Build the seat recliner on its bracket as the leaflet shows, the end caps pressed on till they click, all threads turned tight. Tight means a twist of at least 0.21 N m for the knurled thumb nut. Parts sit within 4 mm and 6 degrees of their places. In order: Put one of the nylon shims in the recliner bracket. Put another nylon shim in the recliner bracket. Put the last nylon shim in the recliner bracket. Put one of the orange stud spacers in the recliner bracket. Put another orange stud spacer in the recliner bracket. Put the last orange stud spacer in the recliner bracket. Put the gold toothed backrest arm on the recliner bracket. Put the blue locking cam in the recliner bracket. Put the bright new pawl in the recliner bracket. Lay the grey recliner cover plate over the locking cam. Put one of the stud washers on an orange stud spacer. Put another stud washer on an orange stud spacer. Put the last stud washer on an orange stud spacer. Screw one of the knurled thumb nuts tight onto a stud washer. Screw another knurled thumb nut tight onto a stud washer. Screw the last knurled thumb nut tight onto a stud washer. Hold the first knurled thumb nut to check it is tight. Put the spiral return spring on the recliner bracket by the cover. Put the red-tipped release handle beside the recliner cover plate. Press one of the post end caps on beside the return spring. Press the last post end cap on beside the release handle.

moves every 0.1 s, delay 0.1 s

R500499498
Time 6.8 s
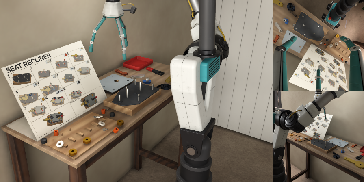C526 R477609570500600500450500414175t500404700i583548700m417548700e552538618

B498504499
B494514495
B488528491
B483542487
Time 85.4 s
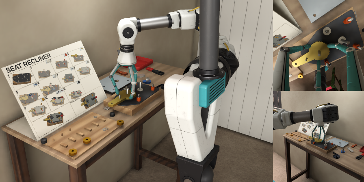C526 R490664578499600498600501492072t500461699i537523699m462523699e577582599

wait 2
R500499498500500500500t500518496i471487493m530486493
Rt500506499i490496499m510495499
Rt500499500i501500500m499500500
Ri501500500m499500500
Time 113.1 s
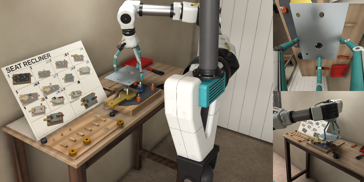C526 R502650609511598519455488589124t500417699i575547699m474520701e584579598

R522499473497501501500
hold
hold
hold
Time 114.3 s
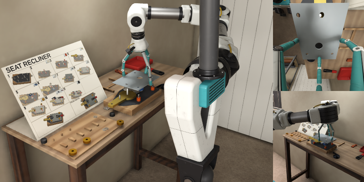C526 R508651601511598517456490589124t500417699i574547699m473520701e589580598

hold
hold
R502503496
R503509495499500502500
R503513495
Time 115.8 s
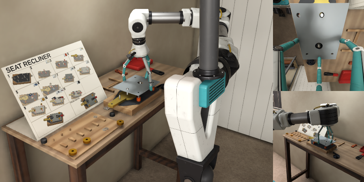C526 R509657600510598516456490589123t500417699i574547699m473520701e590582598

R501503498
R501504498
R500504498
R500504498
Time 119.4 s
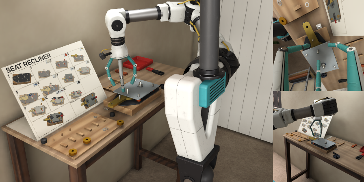C526 R484652573509599506497494600068t500462690i536520696m464521696e562574597

R477501470499512503500t500511477i490494471m510494471e477496495
R477501471499512503500t500511487i491495479m509495479e476496494
R478502471499512502500t500510497i491495490m508495490e476497494
R477502471499512503500t500505500i492496498m508495498e477498494
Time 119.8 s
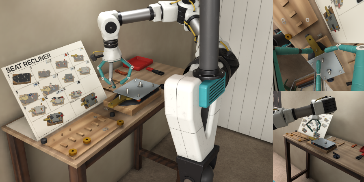C526 R477653564507600504511495599038t500477667i523513668m477513668e553572595

R477503471499512503500t500504500i495498500m505497500e477500494
R477502471499512503500t500502499i498499499m502499499e477499493
R478502470499512503500t500508496i493496496m507496496e477498492
R478502470499512503500t500502499i497498499m503498499
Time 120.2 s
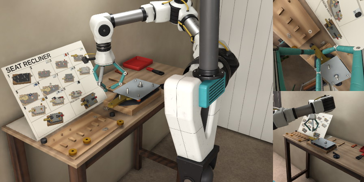C526 R469654556504600502524497597025t500482666i516510666m483509666e545571592

R478503470499512503500t500505498i494496497m507496497
R478505471499512503500t500496503i503502503m497502503
R479512474499512503500m497502502
R482520477499510503500t500496502
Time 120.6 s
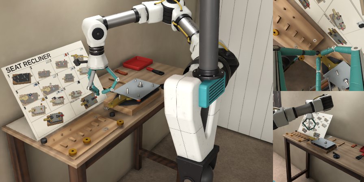C526 R461656547502600501537498593023t500482667i515509667m485509667e537571589

R488535484500507502500
R493545491e485519499
R498546495
R500538498
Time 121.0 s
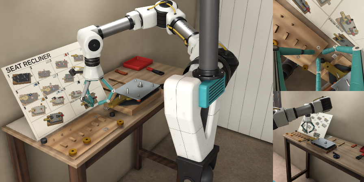C526 R458669543501600501543499590025t500481667i516510668m484509667e531576588

R501524498
hold
hold
hold
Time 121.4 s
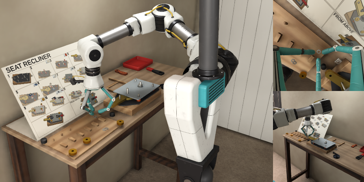C526 R458675543500600501543499590025t500481667i516510668m484509667e530578589

hold
hold
hold
R500500499
R500500500
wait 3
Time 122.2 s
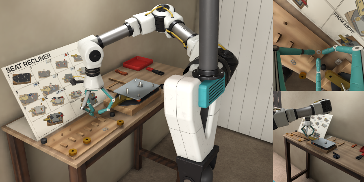C526 R458675543500600501543499590025t500481667i516510668m484509667e530579589

R500504499
R500509499499500500500
R500512499
R500511499
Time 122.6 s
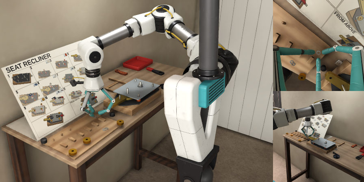C526 R458678543500600500543500590025t500481667i516510668m484509667e530580589

R501508499
hold
hold
hold
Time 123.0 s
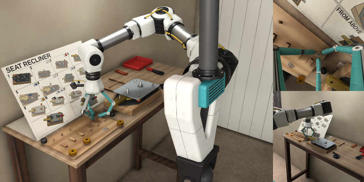C526 R458680543500600500543500590025t500481667i516510668m484509667e530581589

R500499499t500502500i497498500m502499500
Rt500505500i496497500m504498500
Ri496497500
Rt500504500i495497500m504498500
Rt500504501i495498500m504497500
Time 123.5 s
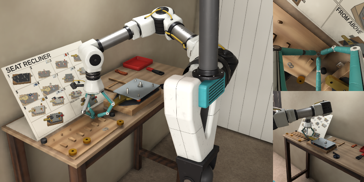C526 R458680543500600500543500590015t500486667i512507668m488507667e530581589

Rt500504501i495498500m504497500
Rt500505500i495497500m504497500
Rt500505500i500499500m501500500
Rt500501499i498499498
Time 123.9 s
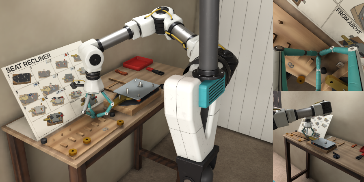C526 R458679543500600500543500590009t500490668i509506669m490506669e530581589

Rt500503498i496497497m504498497
R501499499i495497497m504497497
R501492499t500502499
R502484499
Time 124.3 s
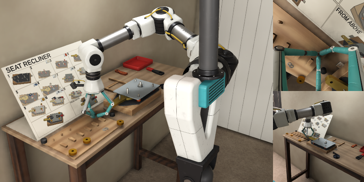C526 R458679543500600500543500590009t500490668i509505668m490506668e530581589

R507472503
R516464508e523483508
R531465517e540485514
R544470525e554488518
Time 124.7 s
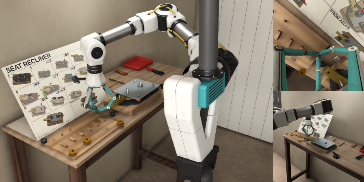C526 R462670546500600500543500590009t500490668i509505668m490506668e536577591

R555477530e566495521
R559481533e572500520
R560484534e574506517
R560485534e575510513
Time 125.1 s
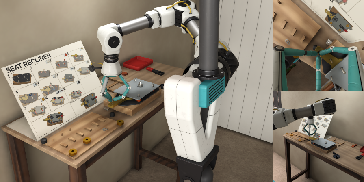C526 R480663556499600500543501590009t500490668i509505668m490506668e558575597

R560488533e575514509
R557490532e572514504
R547493526
R536495519i495499498
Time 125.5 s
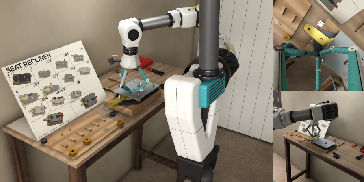C526 R498660567499600500543501590009t500490668i509505668m490506668e581579599

R522497511
R511498505
hold
hold
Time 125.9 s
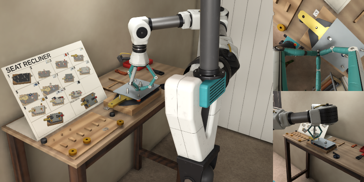C526 R504660570500600500543500590009t500490668i509505668m490506668e588581598

hold
R501507499
R501515500
R501518500
R500516500
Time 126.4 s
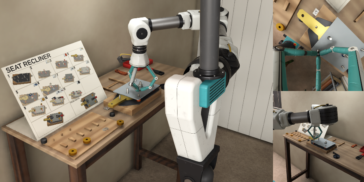C526 R504663570500600500543500590009t500490668i509505668m490506668e588583598

R500514499
R500512498
R501509498
R501505499500500501500
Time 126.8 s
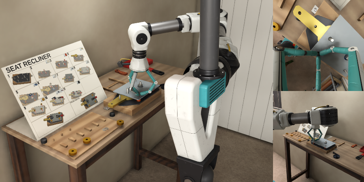C526 R504667570500600500543500590009t500490668i509506668m490506668e587584599

hold
R501500499
hold
hold
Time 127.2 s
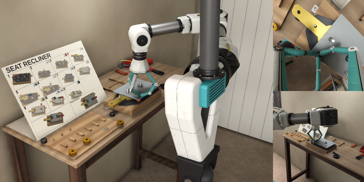C526 R504668570499600500543501590009t500490667i509506668m490506668e588584599

Rt500501499i498499499m502499499
Rt500500501i499500500m501500500
Rt500499500i501501500m499501500
Rt500498500i502501500m498501500
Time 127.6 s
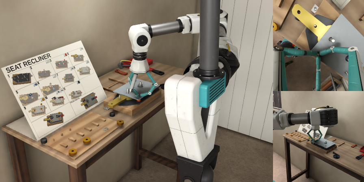C526 R504668570499600500543501590009t500489668i509506669m490506668e588585599

Rt500497500i503501500m497501500
Rt500496500i503502500m497502500
Rt500492501i508505500m494504500
Rt500491501i508505500m495503500
